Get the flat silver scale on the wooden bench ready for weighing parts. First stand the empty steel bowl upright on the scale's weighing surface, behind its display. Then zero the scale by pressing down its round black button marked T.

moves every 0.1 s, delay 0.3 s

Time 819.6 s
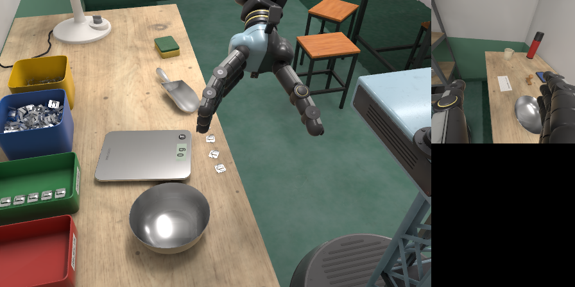C543 R520599370495540408400490502152t500408676i530590678m500590678r470590678e589476439

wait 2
Re502502510
Re503503516
Re503504518
Re503504517
Re503504517
Re503504517
Re503505517
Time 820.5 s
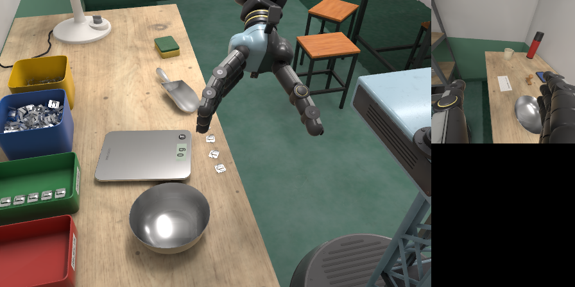C543 R520599370495540408400490502152t500408676i530590678m500590678r470590678e590477444

Re503506518
Re503506518
Re503506519
Re503507519
Re503508519
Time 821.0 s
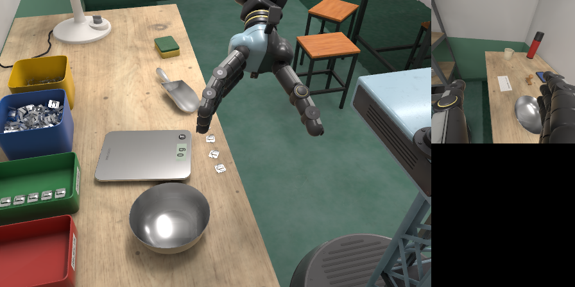C543 R520599370495540409400490502152t500408676i530590678m500590678r470590678e591479453

Re503509520
Re503509520
Re503510521
Re503510521
Re503511521
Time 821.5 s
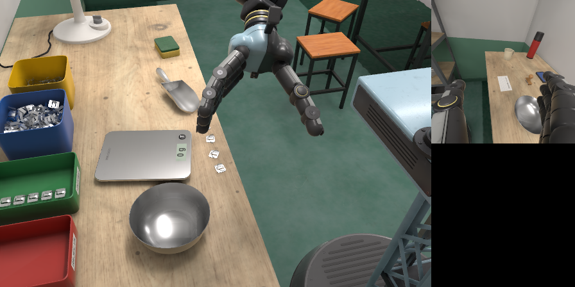C543 R520599370495540408400490502152t500408676i530590678m500590678r470590678e593483463

Re503512520
Re503513521
Re503513521
Re503513520
Re503514520
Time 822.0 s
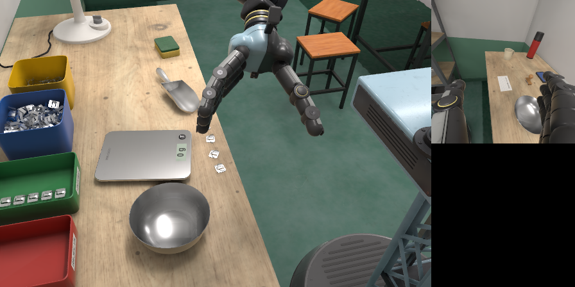C543 R520599370495540408400490502152t500408676i530590678m500590678r470590678e594489473

Re502514520
Re502515519
R501500500e502515518
Re502515518
Re502515518
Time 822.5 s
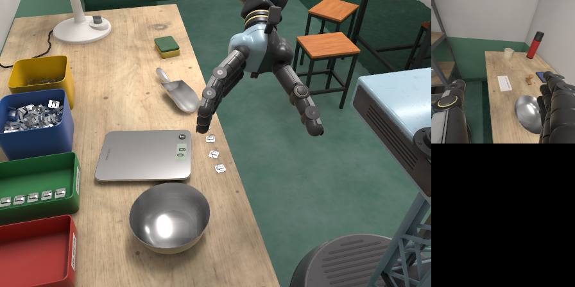C543 R520599370495540408400490502152t500408676i530590678m500590678r470590678e595496484

Re502516517
Re502516516
Re501516515
Re501516515
Re501516515
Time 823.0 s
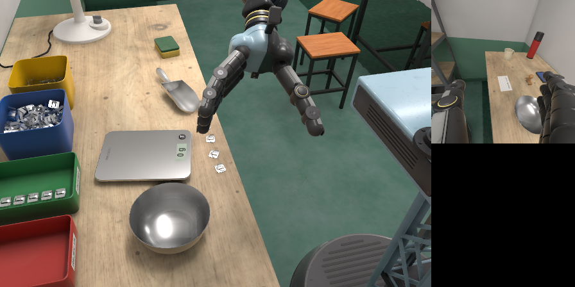C543 R520599370495540408400490502152t500408676i530590678m500590678r470590678e596504493

Re501516514
Re501516513
Re501515512
R499501501500501500500t500504500i500496500m500496500r500496500
R498502502500503499500t500507500i500493500m500493500r500493500e502506506
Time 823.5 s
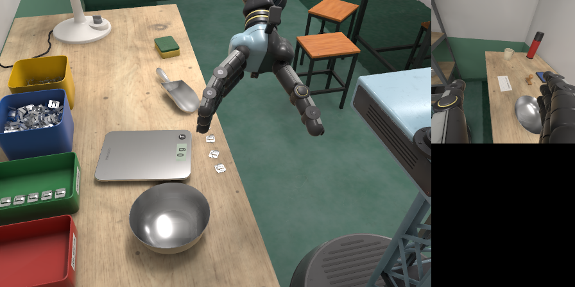C543 R520599370495540408400490502152t500408676i530590678m500590678r470590678e597512501

R496505502501507498500t500510500i500490500m500490500r500490500e504508508
R493507503501510497500t500510499i500490499m500490499r500490499
R491510504501513497500t500509499i500490499m500490499r500490499
R489512503501516496500t500507500i500490500m500490500r500490500
R488514504501519495500t500506500i500490500m500490500r500490500
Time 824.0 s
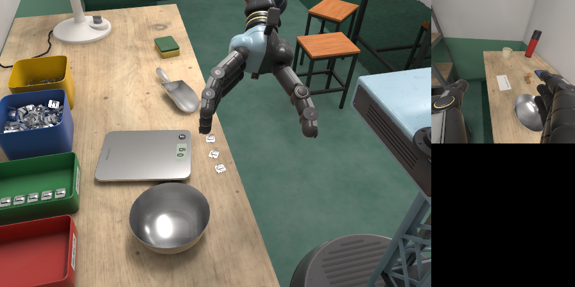C543 R519599371492540409400491505147t500413677i530584679m500584679r470584679e597518506

R488514505501519495500t500507500i500490500m500490500r500490500
R488514506501519495500t500507500i500489500m500489500r500489500
R487514505502519495500t500508499i500489500m500489500r500489500
R487515505502520495500t500509499i500489500m500489500r500489500
R487514504502520496500t500509500i500489500m500489500r500489500
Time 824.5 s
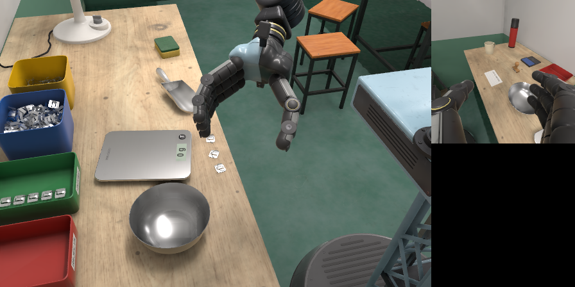C543 R513606373471543414405499531118t500426676i530567678m500567678r470567678e599522509

R487514504501519496500t500509500i500489500m500489500r500489500
R487514504501519495500t500510500i500489500m500489500r500489500
R487514503502519495500t500511500i500488500m500488500r500488500
R486514503502520495500t500510500i500488500m500488500r500488500
R486514504502520495500t500510500i500495500m500495500r500495500
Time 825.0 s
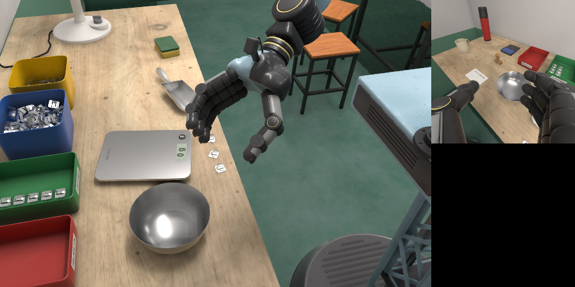C543 R505613376448548429421506562090t500437676i530550678m500550678r470550678e596534514

R486514504502519495500t500511500i500495500m500495500r500495500
R486514503502519495500t500512500e466515486
R486514503501520495500t500512500i500497500m500497500r500497500e464513483
R486514503501520495500t500503500i500497500m500497500r500497500e463508479
R486513502502519495500t500501500i500499500m500499500r500499500e463504475
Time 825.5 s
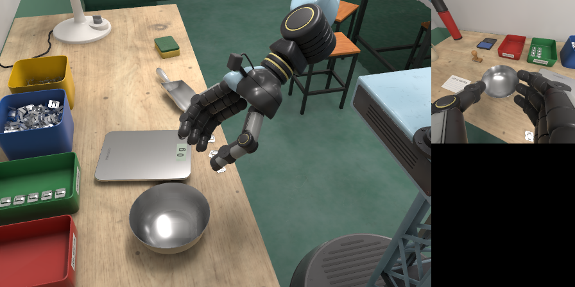C543 R497622379432556454450511586059t500453676i530536678m500536678r470536678e583544513

R487512502502517496500t500503500
R489511502502514497500t500506499i500498500m500498500r500498500
R492507501501511497500t500501500i500501500m500501500r500501500
R495504500501507498500t500501500i500501500m500501500r500501500
R497502500501504499500i500501500m500501500r500501500
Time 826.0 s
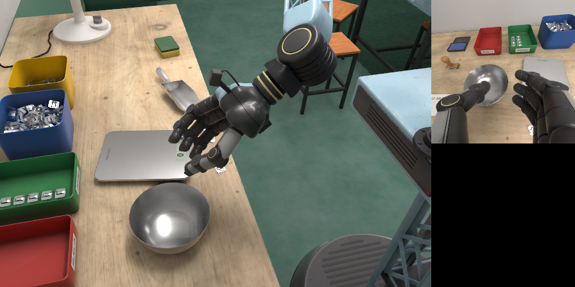C543 R490629381426563478482512598047t500462676i530532678m500532678r470532678e566549503

R499501501t500501500
hold
hold
R499505499
R497511498t500504500i500496500m500496500r500496500
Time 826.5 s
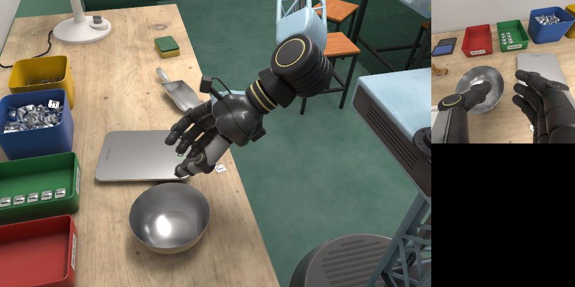C543 R487632382426566488494511599045t500465676i530533678m500533678r470533678e559549497

R495519497t500505500i500495500m500495500r500495500
R494525496t500505500i500495500m500495500r500495500
R493525496t500505500i500495500m500495500r500495500e487525495
R493522497t500505500i500495500m500495500r500495500
R495520498t500505500i500495500m500495500r500495500
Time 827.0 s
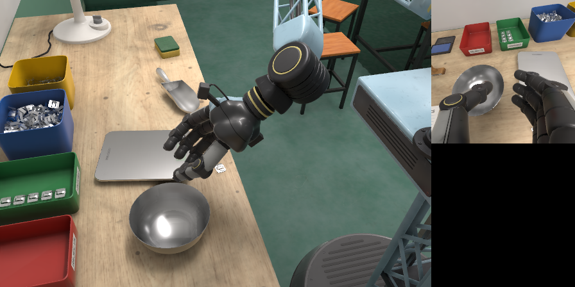C543 R486636381426566488494511599039t500468676i530530678m500530678r470530678e557552497

R495519499t500505500i500495500m500495500r500495500
R495516499t500505500i500495500m500495500r500495500
R496512499t500505500i500495500m500495500r500495500
R499507499t500505500i500495500m500495500r500495500
R500502500t500505500i500495500m500495500r500495500
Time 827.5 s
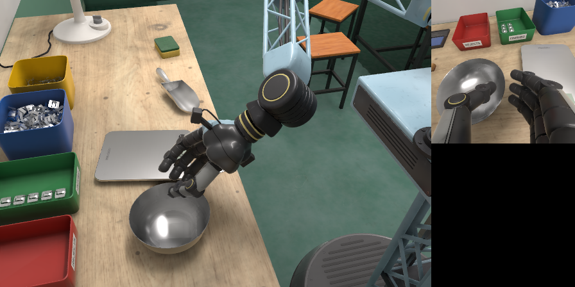C543 R483647380426566488494511599026t500474676i530523678m500523678r470523678e552563495

Rt500505500i500495500m500495500r500495500
Rt500505500i500495500m500495500r500495500
Rt500505500i500495500m500495500r500495500
Rt500505500i500495500m500495500r500495500
Rt500499500i500495500m500495500r500495500
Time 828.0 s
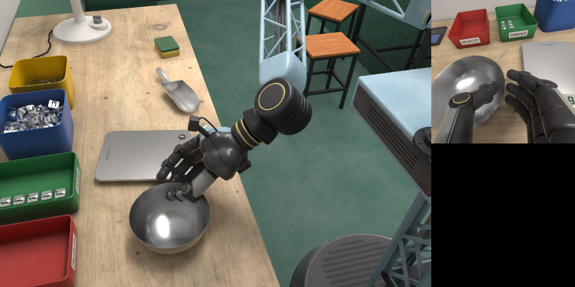C543 R481652379426566488494511599010t500482676i530515678m500515678r470515678e551566494

Rt500503498i500499499m500499499r500499499
Rt500510495i500497497m500496497r500497497
Rt500517492i500494496m500493496r500494496
R500499500t500516492i500494497m500491496r500494497
R500493500t500514494m500489496
